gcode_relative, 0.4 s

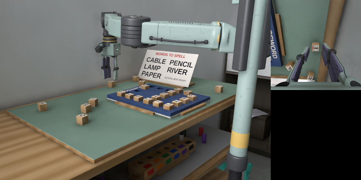R 785 277 68, 0 0 -100, 87 49 0, 40. Base. Camera -401 637 335, 89 -36 -27, -38 -93 -1

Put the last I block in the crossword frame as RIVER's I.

G91 G1 X-0.4 Y0.2 Z-18.7 A0.0 B0.0 C0.0 S16.1
